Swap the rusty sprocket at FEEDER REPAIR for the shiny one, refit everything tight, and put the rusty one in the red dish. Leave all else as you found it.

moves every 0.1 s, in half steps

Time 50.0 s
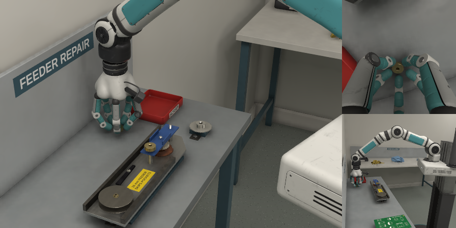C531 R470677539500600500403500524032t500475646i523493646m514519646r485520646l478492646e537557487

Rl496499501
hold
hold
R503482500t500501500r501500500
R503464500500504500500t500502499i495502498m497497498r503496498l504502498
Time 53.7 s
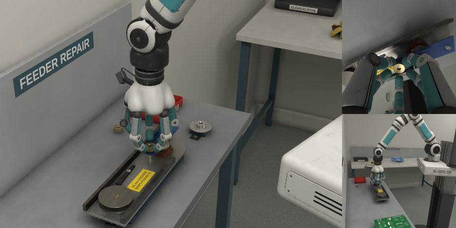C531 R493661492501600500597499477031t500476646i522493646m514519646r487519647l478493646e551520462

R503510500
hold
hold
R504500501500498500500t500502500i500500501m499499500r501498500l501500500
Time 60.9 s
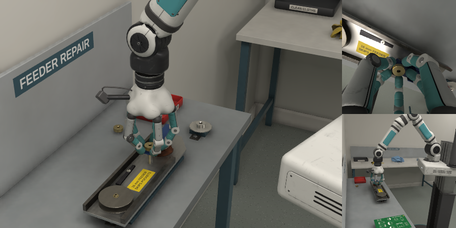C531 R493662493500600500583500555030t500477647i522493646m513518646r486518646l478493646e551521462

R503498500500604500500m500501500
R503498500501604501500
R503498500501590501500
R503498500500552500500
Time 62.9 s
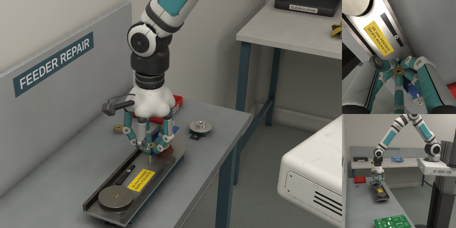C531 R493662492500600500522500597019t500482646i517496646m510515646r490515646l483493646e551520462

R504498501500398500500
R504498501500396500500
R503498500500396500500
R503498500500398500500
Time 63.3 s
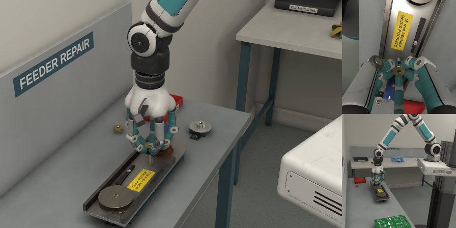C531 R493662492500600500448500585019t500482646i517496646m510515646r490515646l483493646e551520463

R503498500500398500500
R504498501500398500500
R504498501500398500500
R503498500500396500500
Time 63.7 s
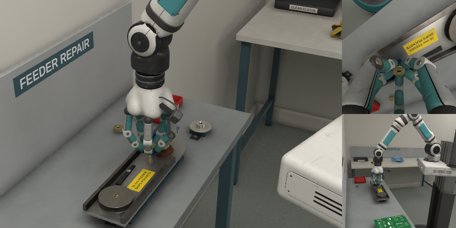C531 R493662492500600500403500525019t500482646i517496646m510515646r490515646l483494646e551520463

R503498500500396500500t500509496m495491495r507489493l509505495
R503498500501398501500
R503498500501398501500
R503498500500396500500
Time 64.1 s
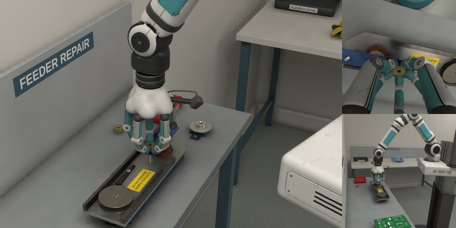C531 R493662492500600500413500450019t500483646i517496646m510515646r490515646l483494646e551520463

R503498500500396500500
R503498500500398500500
R503498500500398500500
R503498500501398501500
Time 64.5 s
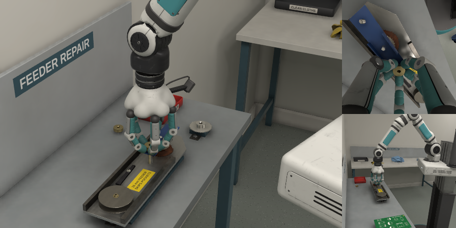C531 R493662492500600500473500404019t500483646i517496646m510515646r490515646l483494646e551520463

R503498500501398501500
R503498500500398500500
R503498500500396500500
R503498500500398500500
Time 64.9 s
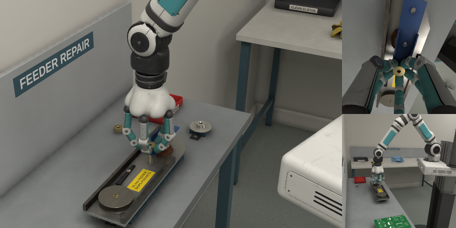C531 R493662493500600500548500412019t500483647i517496646m510515646r490515646l483494646e551520462

R503498500500424500500
R503498500500466500500
R503498500500492500500
hold
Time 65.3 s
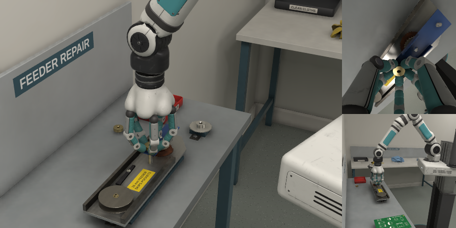C531 R493662493500600500575500434019t500483647i517496646m510515646r490515646l483494646e551520462

Rt500509495i488503494l508505496
Rt500504498i494502497m498496498r503494497l504503498
R503498500500502500500t500499500i500500501m500500501r500500501l501500500
R503498500500506500500i501500500m500501500r500501500l500499500
R503498500500510500500t500499500m500501500r500501500l499500500
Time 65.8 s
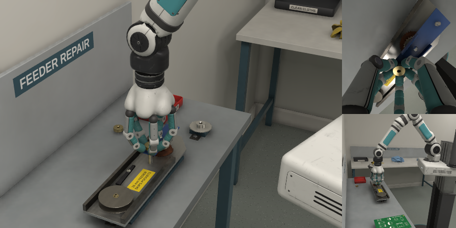C531 R493662492500600500573500432022t500481647i519495647m511516647r490516647l482493647e551520462

R504500501499534501500i501500499m500501499r499500499l499500499
R504500501499572501500t500499499i501499499m501501499r499501499l498500499
R503498500500596500500t500496499i503499499m502503499r497503499l496499499
R503498500500602500500t500496500i503499500
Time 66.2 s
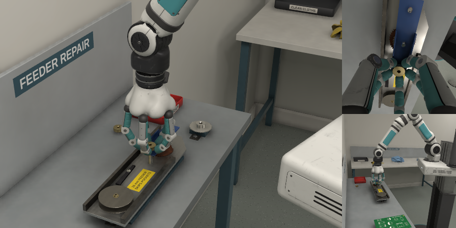C531 R493662493500600500526500403027t500478646i520495646m512517645r488518646l479493646e551520463

R503498500500604500500m501502500r498502500l498499500
R503498500500604500500i501499501m501501501l500500501
R503498500500602500500l500500501
R503498500500602500500
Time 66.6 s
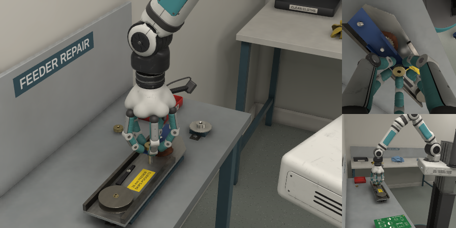C531 R493662493500600500451500413031t500476647i522494647m513519646r487519646l478493646e551520463

R503498500500604500500i500499500
R503498500500604500500
R503498500500604500500
R503498500500604500500
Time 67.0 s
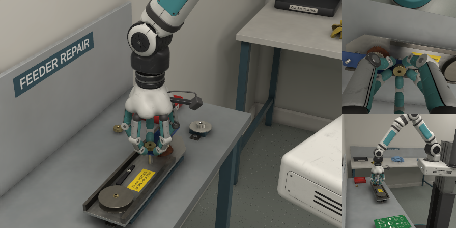C531 R493662493500600500404500473031t500476647i522493647m513519646r487519646l478493646e551520463

R503498500500604500500
R503498500500604500500
R503498500500602500500
R503498500500602500500
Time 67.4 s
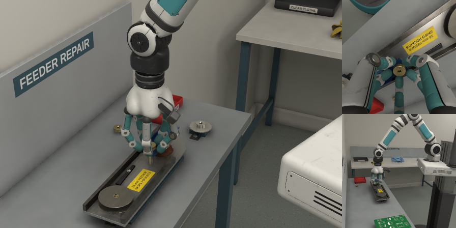C531 R493662493500600500412500548031t500476647i522493647m513519646r487519646l478493646e551520462

R503498500500604500500
R503498500500604503500
R503498500500604503500
R503498500500604500500r499500501
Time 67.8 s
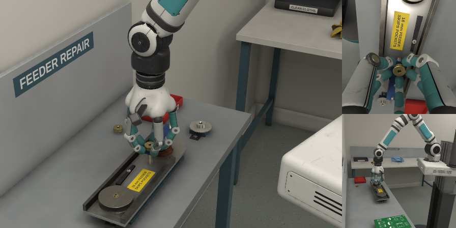C531 R493662492500600500472500596031t500476647i522493647m513519646r487519646l478493646e551520462

R503498500500604500500
R503498500500602500500
R503498500500602500500
R503498500500604500500
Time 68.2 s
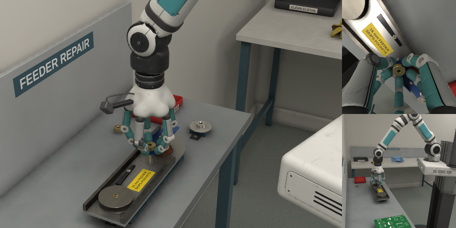C531 R493662492500600500548500588031t500476647i522493647m513519646r486519647l478493646e551520462

R503498500499604501500
R503498500500604503500
R504498501500604500500
R503498500500602500500
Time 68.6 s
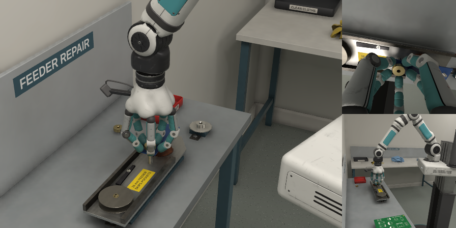C531 R493662493500600500596500528031t500476647i522493647m513519646r486519647l478493646e551520463

R503498500500604500500
R504498498500590500500
R503498500500552500500
hold
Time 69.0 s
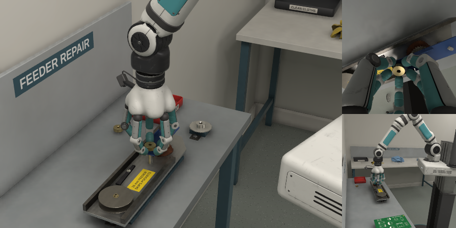C531 R493662493500600500597500477031t500476647i522493647m513519646r486519647l478493646e551520463

R503498500i501500500
hold
Rt500503500i498501500m499499500r502497500l502501500
R503498500500498500500t500505500i496502500m498496500r503495500l504501500
R503498500500494500500t500505500r503495500
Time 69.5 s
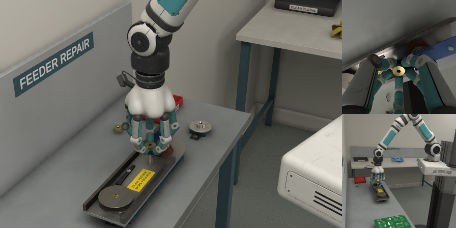C531 R493662492500600500598500478025t500480647i520494647m512517646r488516647l480493646e551520462

R503498500500486500500t500505500i495502500m497496500r504495499l504502500
R503498500500470500500t500501500i495501500m497496500r504495499l505502500
R503498500500438500500i500499500m497496500r501499499l500501500
R503498500500410500500t500504498i495501497m498497498r504495497l504502497
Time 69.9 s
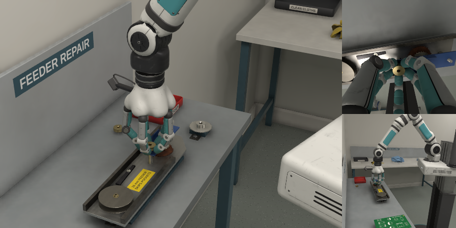C531 R493662493500600500599500513021t500480647i519494647m511515648r489515648l481494647e551520462

R503498500500398500500t500508496i491503495m495493495r506492495l509503495
R503498500500396500500t500511495i487504493m493490493r509489493l513504493
R503498500500398500500
R503498500499398501500l511504494
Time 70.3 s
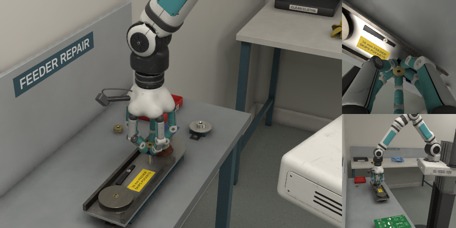C531 R493662492500600500562500578019t500482647i517495646m510515646r490514647l483494646e551520462

R503498500499398501500r508489493
R503498500500398500500
R503498500500396500500
R503498500500396500500
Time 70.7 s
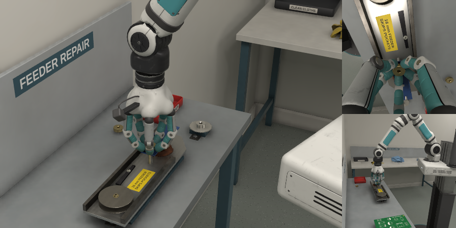C531 R493662493500600500489500599019t500482647i517495646m510515646r489514647l483494646e551520462

R503498500500398500500m495489493
R504498498500398500500
R504498498500398500500
R503498500500398500500
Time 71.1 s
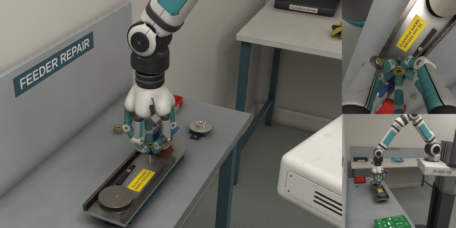C531 R493662492500600500423500564019t500482647i517495646m510514646r490514647l483494646e551520462

R503496500500396500500
R503496500500396500500
R503498500500398500500
R503498500500398500500
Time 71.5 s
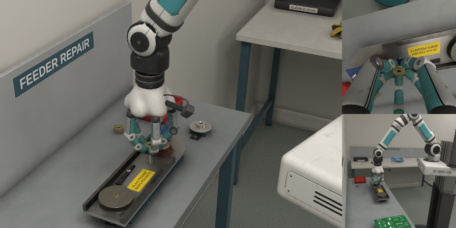C531 R493662492500600500400500492019t500482647i517495646m510514646r490514647l483494646e551520462

R504496501500398500500
R504498501500398500500
R503498500500396500500
R503496500500396500500
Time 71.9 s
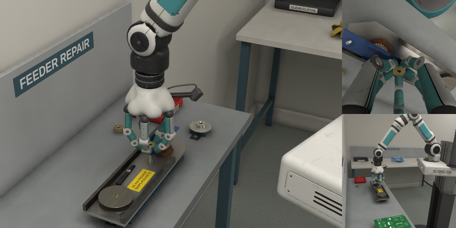C531 R493662492500600500435500424019t500482647i517495646m510514646r490514647l483494646e551520462

R503498500500398500500
R503498500501398501500
R503496500501398501500
R504496501500396500500
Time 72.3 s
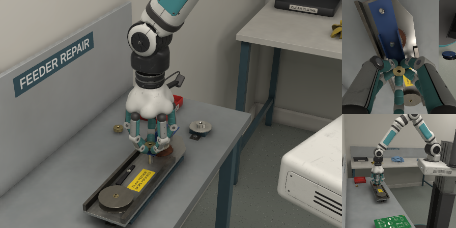C531 R493662492500600500506500400019t500482647i517495646m510514646r490514647l483494646e551520462

R504498501500396500500
R503498500500398500500
R503496500500400500500
R503498500500432500500
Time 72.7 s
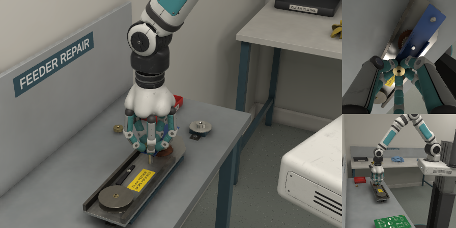C531 R493662492500600500571500430019t500482647i517495646m510514646r490514647l483494646e551520462

R503498500500474500500
hold
R503498500500500500500
Rt500508496i490503495m496491495r507491494l509502495
Rt500503498i496501498m498496498r503496497l504501498
R504498501500502500500t500499500i501500500m500501500r499500500l499500500
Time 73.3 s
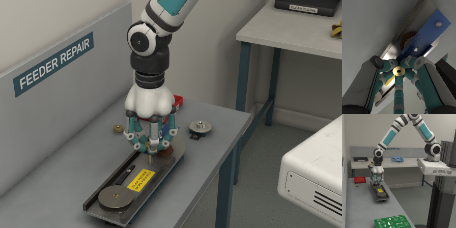C531 R493662492500600500575500434020t500482647i518495647m511515646r489514647l482494646e551520462

R503498500500506500500
R503498500500512500500t500499500i501500500m501501500r500501500
R503498500500542500500r500501500l499500500
R503498500500578500500t500498500i502499500m502502500r499502500l498499500
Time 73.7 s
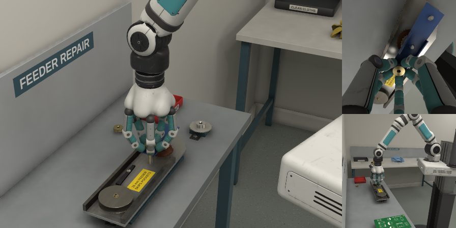C531 R493662492500600500557500418024t500480647i519494647m512516646r489516647l481494647e551520462

R503498500501598501500t500496500i504499500m502503500r497503500l496498500
R503498500501604501500i503499500l497499500
R503498500499604501500m501501500l499500500
R503498500499604501500
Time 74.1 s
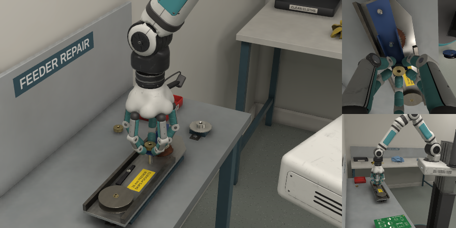C531 R493662492500600500483500401030t500476647i522493647m513518646r486519647l478493647e551520462

R503498500500604500500r500501499
R503498500500602500500m500501500r500500499
R503498500500602500500l499500500
R503498500500604500500
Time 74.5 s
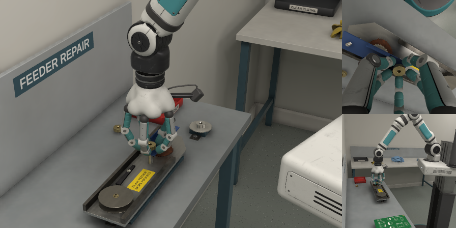C531 R493662492500600500419500441031t500476647i522493647m513519646r486519646l478493647e551520462

R503498500500604500500
R503498500500604500500
R503498500499604501500
R503498500499604501500
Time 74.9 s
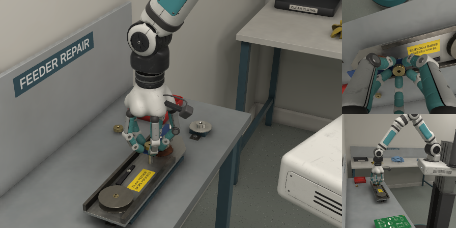C531 R493662492500600500401500516031t500476647i522493647m513519646r486519646l477493647e551520462

R504498501500604500500
R503498500500602500500
R503498500500602500500
R503498500500604500500
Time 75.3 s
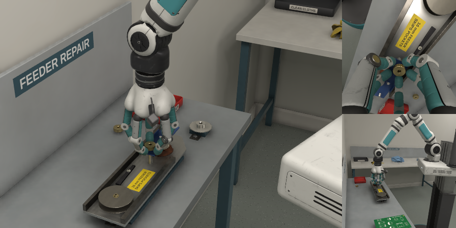C531 R493662492500600500441500581031t500476647i522493647m513519646r486519646l477493647e551520462

R503498500501604501500
R503498500501604501500
R503498500499604501500
R503498500499602501500
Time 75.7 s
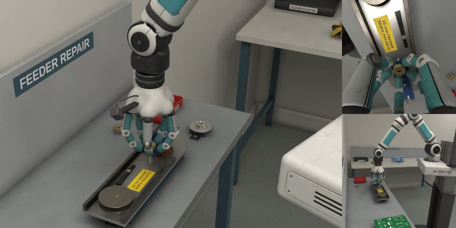C531 R493662492500600500515500599031t500476647i522493647m513519646r486519646l477493647e551520462

R503498500500602500500
R503498500500604500500
R503498500500604500500
R503498500500604500500
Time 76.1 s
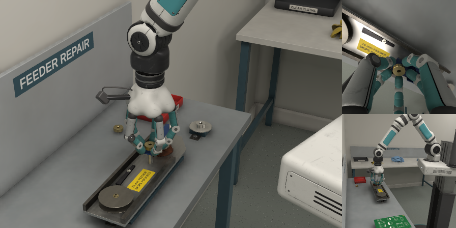C531 R493662492500600500580500560031t500476647i522493647m513519646r486519646l477493647e551520462

R503498500501604501500
R503498500501602501500
R503498500500602500500
R503498500499584501500
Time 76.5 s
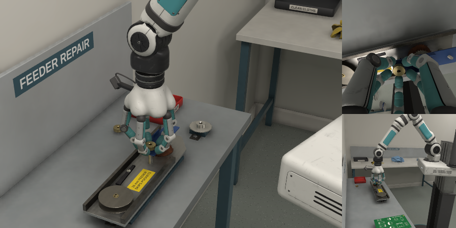C531 R493662492500600500599500488031t500476647i522493647m513519646r486519646l477493647e551520462

R503498500500544500500
R503496500500512500500
R503498500
hold
Rt500504499i496501500m499498500r502498500l503500500
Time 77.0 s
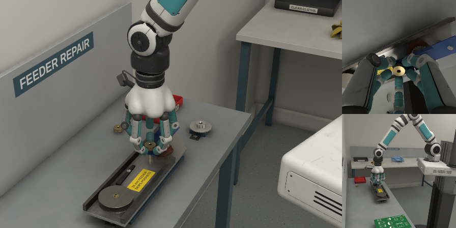C531 R493662492500600500597500477031t500476647i522493647m513519646r486519646l477493647e551520462

R503498500500498500500t500506499i495501500m498496500r503496500l505501500
R503498500500492500500i495501500
R503498500500484500500t500505500i494502500m498496500r503496500l505502500
R503498500500464500500t500499500i496501500m497496500r503496500l505502500
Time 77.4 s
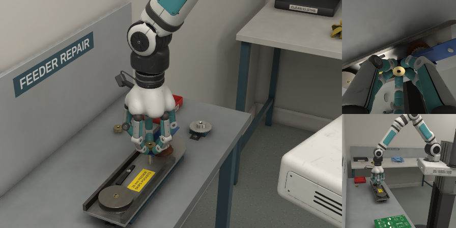C531 R493662493500600500599500483023t500481647i518494647m512516647r489516647l481494647e551520462

R503498500500430500500i499500499m499498500r500500499l500500499
R504498498500406500500t500504498i494501496m497496497r503496497l505502497
R503498500500398500500t500508497i489503494m495493495r506492495l510504495
R503498500500398500500t500510495i485504492m493490493r508490493l513505493
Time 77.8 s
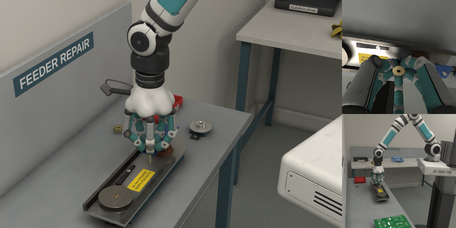C531 R493662493500600500590500544021t500481647i517495647m510515646r489514646l482494647e551520462

R503498500500398500500
R503498500500398500500
R503496500500396500500r507491494l512503494
R503496500500396500500t500508496
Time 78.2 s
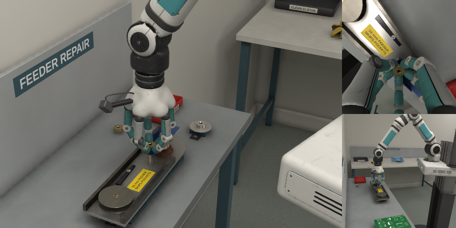C531 R493662493500600500533500594020t500482646i517495647m510515646r489514646l483495646e551520462

R503498500500398500500
R503496500500398500500
R504496501500398500500
R504498501500398500500
